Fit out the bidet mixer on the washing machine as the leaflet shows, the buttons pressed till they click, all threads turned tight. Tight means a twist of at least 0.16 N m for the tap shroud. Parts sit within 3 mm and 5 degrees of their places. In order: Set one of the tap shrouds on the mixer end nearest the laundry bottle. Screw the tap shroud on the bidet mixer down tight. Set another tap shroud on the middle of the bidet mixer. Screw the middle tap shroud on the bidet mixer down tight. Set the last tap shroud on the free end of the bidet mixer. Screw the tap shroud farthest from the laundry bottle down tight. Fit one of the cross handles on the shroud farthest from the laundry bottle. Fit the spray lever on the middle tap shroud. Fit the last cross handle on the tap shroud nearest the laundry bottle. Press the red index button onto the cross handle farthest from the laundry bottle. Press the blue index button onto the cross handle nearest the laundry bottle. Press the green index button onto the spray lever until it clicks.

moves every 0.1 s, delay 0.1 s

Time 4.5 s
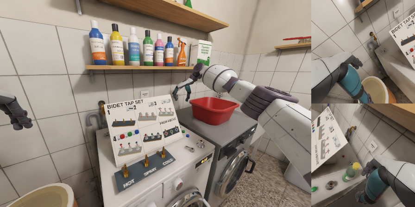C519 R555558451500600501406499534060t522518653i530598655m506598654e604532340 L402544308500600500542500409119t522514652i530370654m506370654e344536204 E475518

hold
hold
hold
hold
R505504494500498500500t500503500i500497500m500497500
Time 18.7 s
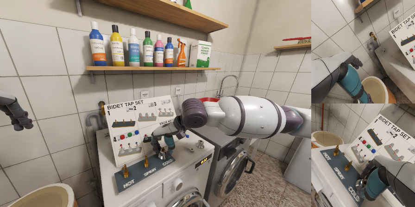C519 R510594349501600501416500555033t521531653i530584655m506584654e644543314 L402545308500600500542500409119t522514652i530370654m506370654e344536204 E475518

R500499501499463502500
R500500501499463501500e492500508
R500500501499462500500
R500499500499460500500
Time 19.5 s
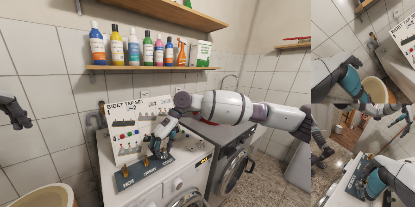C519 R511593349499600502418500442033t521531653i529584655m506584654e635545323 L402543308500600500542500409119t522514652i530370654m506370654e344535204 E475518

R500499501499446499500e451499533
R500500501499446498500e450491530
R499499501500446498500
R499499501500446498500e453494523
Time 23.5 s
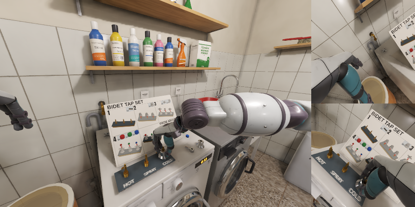C519 R511593349499600500436500576022t520536653i531578655m506578654e644535314 L402544308500600500542500409119t522514652i530370654m506370654e344535204 E475518

R499502502501543499500
R499502502500546498500e454479534
R499501502500550498500
R499501502500551497500e439479537
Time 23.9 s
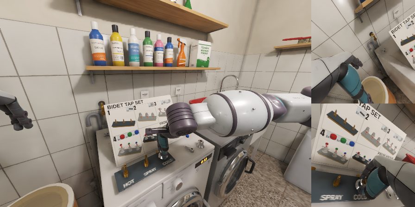C519 R510593350498600499495500600022t520536653i531578655m506578654e631529324 L402544308500600500542500409119t522514652i530370654m506370654e344535204 E475518

R500501502500544497500
R500501502500534497500e458488520
R500501502500519497500
hold
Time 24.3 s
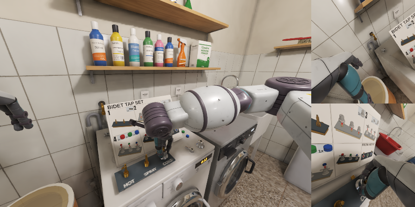C519 R510593350498600500551501586022t520536653i531578655m506578654e611523335 L402544308500600500542500409119t522514652i530370654m506370654e344535204 E475518

Rt507525492
hold
Rt505518495i499490497m500497499
Rt501505499i500497499m500499500
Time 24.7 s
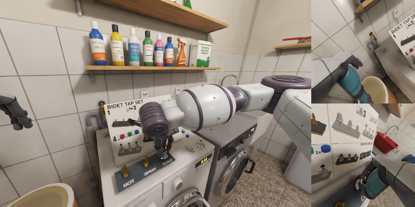C519 R510593350499600500553500585022t521536653i531578655m506578654e608522337 L402544308500600500542500409119t522514652i530370654m506370654e344535204 E475518

R501501502500498500500t499500500i500501500m500501500
R501501501500494500500t499500500
R500501501500488499500t500500499i500501500m500502500
R500501500500478499500i500501500
R500501500500468500500t500498500i500503500m500504500e534509483
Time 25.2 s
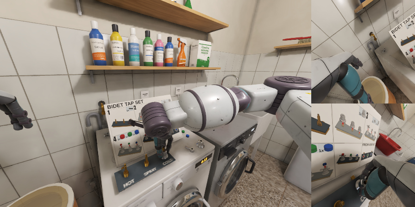C519 R510593350500600500545500589027t520533654i531580655m506579654e611523335 L402544308500600500542500409119t522514652i530370654m506370654e344535204 E475518

R501500499500458501500t500497500i500505500m500505500
R501499499500452501500m500504500e554517467
R502500499500451501500i499502500
R501500499500453501500t501501500e545518466
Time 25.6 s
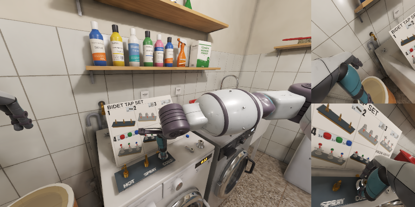C519 R510594350501600500489500599034t521530653i531584655m506585654e628528326 L402544308500600500542500409119t522514652i530370654m506370654e344535204 E475518

R501500500500457502500
R501499500500460502500
R501500500499462502500
R501500501499463502500e512505488
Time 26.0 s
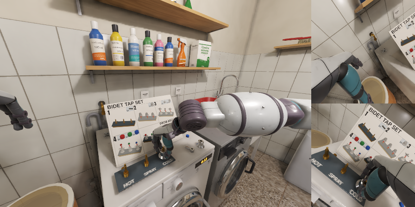C519 R510594349501600501432500573033t521531653i530584655m506585654e642535315 L402544308500600500542500409119t522514652i530370654m506370654e344535204 E475518

R501500501499464501500
R501499500500465501500
R500500500499465501500
R501500501499464501500e489508512
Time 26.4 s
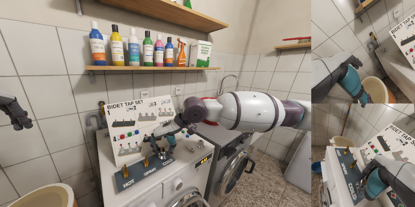C519 R510593349500600501404500528034t521531653i530584655m506585654e645536312 L402544308500600500542500409119t522514652i530370654m506370654e344535204 E475518

R501500501499462500500
R501501500499459500500
R500500500499456500500e473499526
R500500501500452500500
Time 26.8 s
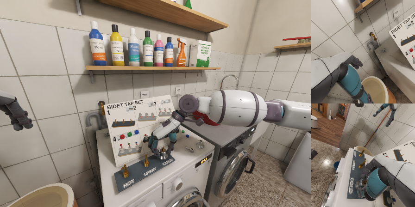C519 R511594349499600501404500474034t522531653i530584655m506585654e639539318 L402544308500600500542500409119t522514652i530370654m506370654e344535204 E475518

R500500501500448499500e459495532
R500500501499446499500
R500500501499446499500e449495532
R500501501500446498500e450492528 Le499503501
